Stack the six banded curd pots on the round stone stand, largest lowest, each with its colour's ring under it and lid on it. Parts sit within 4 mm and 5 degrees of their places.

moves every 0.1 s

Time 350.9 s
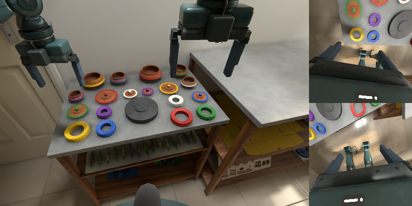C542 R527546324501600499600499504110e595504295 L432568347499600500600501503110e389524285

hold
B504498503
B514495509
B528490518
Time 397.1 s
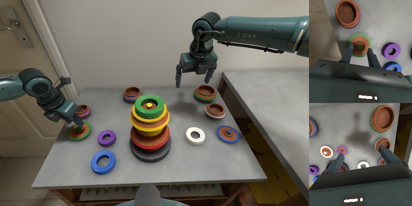C542 R539588374502598521599495515104e589525307 L428611345506598520594501465042e379540276

R533528534509509502500
R533527534509509502500
R533525534509509502500
R532522532509509502500e500515502
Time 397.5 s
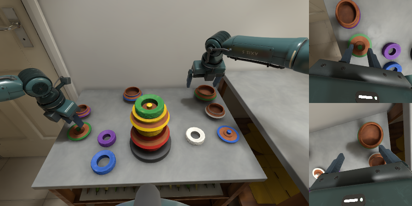C542 R554600389503594533600497501104e591534307 L428611345506598520594501465042e379540275

R528518529508508502500e497512502
R520513522506505501500
R513508514504503501500
R507503508
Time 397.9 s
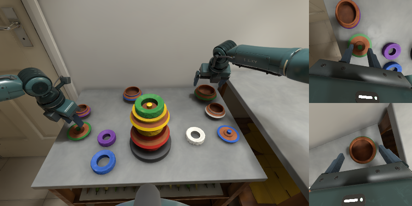C542 R564606399504591541600499492104e590538308 L428611345506598520594501465042e379540275

hold
R499500500
hold
hold
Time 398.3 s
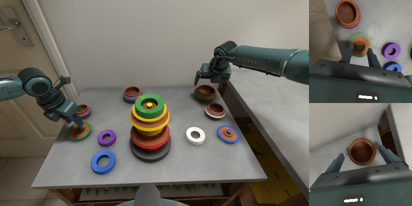C542 R564606399504591542600499492104e590538308 L428611345506598520594501465042e379540275

hold
R500508500
R499516500
R499517500
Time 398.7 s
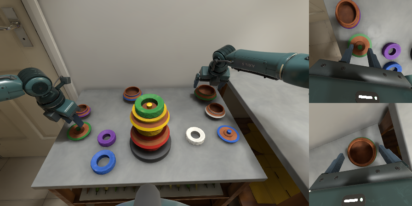C542 R564610399504591541600499492104e589540309 L428611345506598520594501465042e379540275

R500512500
R500506500500501500500
R500502500
hold
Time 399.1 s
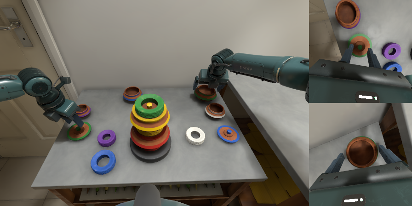C542 R564613399504591541600499491104e588542309 L428611345506598520594501465042e379540275

R500500500500500500460
R500500500500500500460
R500500500500500500460
R500500500500500500460
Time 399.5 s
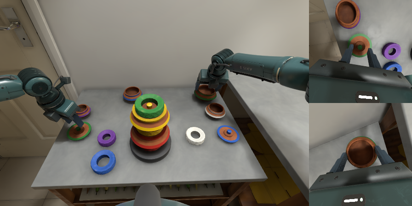C542 R564613399504591541600499491084e588542309 L428611345506598520594501465042e379540275

R500500500500500500460
R500500500500500500490
R500499500500500500490
R500493500500500500490
R500485500
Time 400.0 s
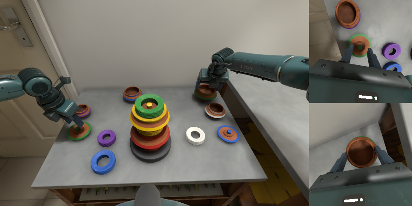C542 R564611399504591541600499491083e588541309 L428611345506598520594501465042e379540275

R495473496500498500500
R489465491500496500500
R481461484500496500500
R475461478500495500500
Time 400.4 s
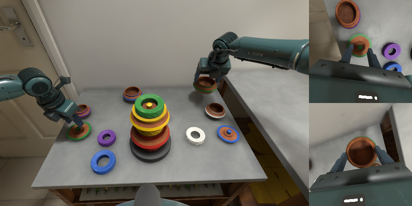C542 R558596394502591542600499496083e592533307 L428611345506598520594501465042e379540275

R472464475500495500500
R471467473500495500500
R469468471500495500500
R469468470500495500500
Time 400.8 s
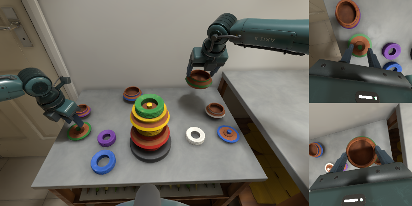C542 R545581382499591542600499504083e596524303 L428611345506598520594501465042e379540275

R469469470499495500500
R469470470499495500500e497479495
R469470469500495500500e496478495
R470470468500495500500
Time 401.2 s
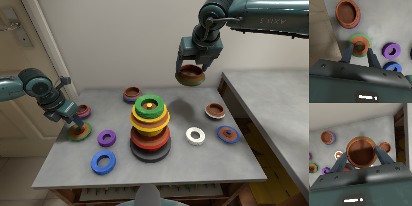C542 R532568368496591542599499511083e595515301 L428611345506598520594501465042e379540276

R470472467500495500500
R469474466499495500500
R468478465500495500500
R466482463500495501500
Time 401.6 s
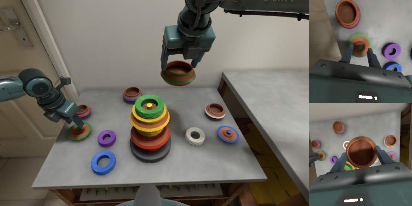C542 R518557353493591542598499519083e591508299 L428611345506598520594501465042e379540276

R466489463500495501500
R466495463500495500500e482486500
R468501465499495500500e480488501
R471504469499496500500
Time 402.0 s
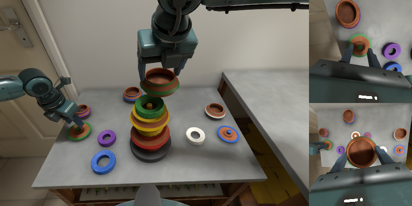C542 R503556337490591540597499526083e584502300 L428611345506598520594501465042e379540276

R478505478500497500500
R485504486
R493502493
R498501498
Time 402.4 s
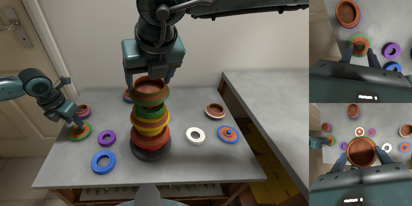C542 R498557331489591540596499528083e578501301 L428611345506598520594501465042e379540276

R500500500
R500500500500499500500
hold
hold
R500504500 L500507500
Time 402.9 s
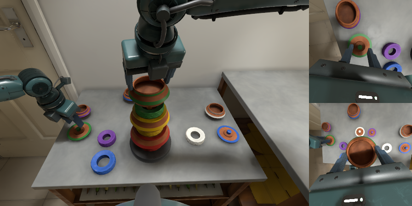C542 R498558331489591540596499529083e579501301 L428611345506598520594501465042e379540275

R500508500499500500500 L500514500
R500509500 L500515500
R500507500 L500512500
R500506499 L500509500
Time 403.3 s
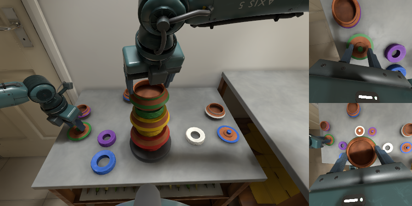C542 R497561331489591539596500529083e578503302 L427617345506598520594501465042e379543276

R500504499 L500506501
hold
R500500500
R500501500500500500517 L500500500500500500460
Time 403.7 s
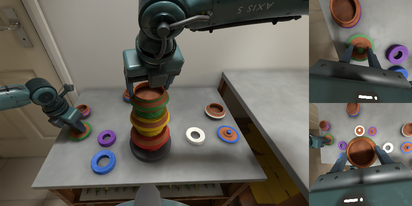C542 R498562331489591539596499529083e578503302 L427619346506598520593501465042e380543277

L500500500500500500460
R500500500 L500500500500500500460
hold
hold
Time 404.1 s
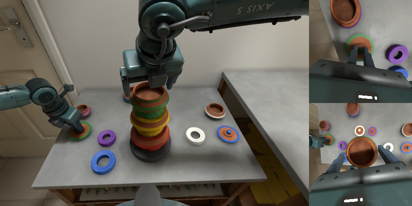C542 R498562331489591539596499529100e578503302 L427619346507598520593501465016e380543277

hold
R500499500 L500499499
R500493500 L500493499
R503486501500501500500 L501485500
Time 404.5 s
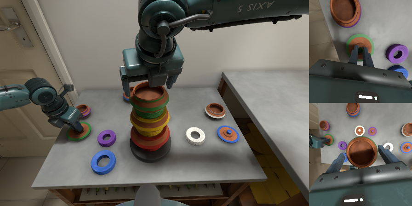C542 R497561331489591539596499529100e578503302 L427618345506598520593501465015e380543276

R516482503500506500500 L508474499
R530482505500512500460 L516464496e502485502
R542488506500515500460 L523458494e504482505
R550495507500516500460e532499484 L526456494e506482507
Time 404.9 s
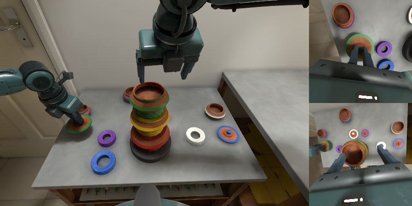C542 R510554333495591541599499514091e587500297 L434603344506598520594501465015e380537277

R551505508500516500460e532503485 L528456494e508483509
R549514508500517499460e529508487 L529456493e509482511
R545524506500517499500 L529456493e512480511
R540532505500517500500 L529456494
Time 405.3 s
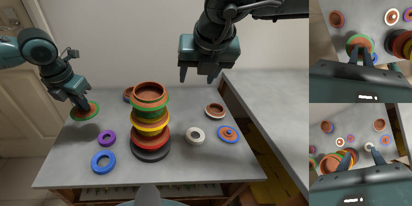C542 R531560336506591541599499488056e600504291 L446583341506598520594501465015e384529281

R535538505500517500500 L530456494
R531541504500517500500 L531458495
R530542503500517500500 L532458495
R530542503501516499500 L533459494e523475512
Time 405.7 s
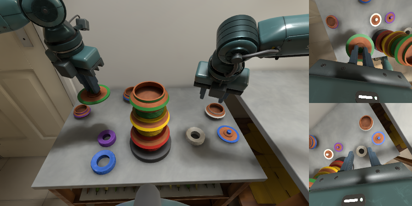C542 R546577338516591538593499462042e606512291 L460564338507598520594501465015e393520287

R531541503501516499500 L536463494e527475513
R532541503500517500500 L540468494e531478514
R532541504500517500500 L546477493e535481515
R533539503500517500500 L549486492e538484515
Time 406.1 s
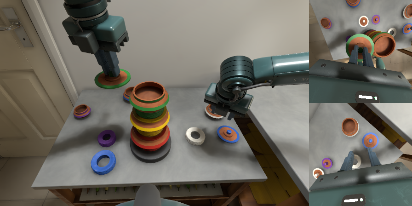C542 R560596340526591533580499440042e610521291 L479550335507598520594501465015e407510294

R531534503500515500500 L546497492e535491514
R528531502500513500500 L542504492e532495512
R521522502500510500500 L530507495e523498508
R515514501500507500500e506515497 L519506497e515499505
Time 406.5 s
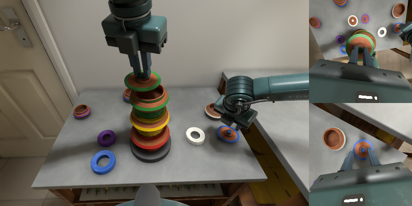C542 R572609340532591527566499425042e613528291 L496550332506598520594501465015e420507299

R507507501e504511498 L509504498
Re502504499
L500500500
hold
